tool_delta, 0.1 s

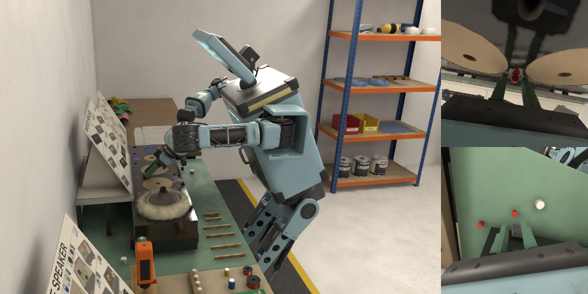R -173 757 1931, -9 99 -10, 69 -1 -73, 27. L -281 688 1555, -70 71 -10, 14 0 -99, 30. Base. Camera 835, 1 34 94, 100 -3 0

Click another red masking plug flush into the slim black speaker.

R500500500 L501500500500500500470 B500500500
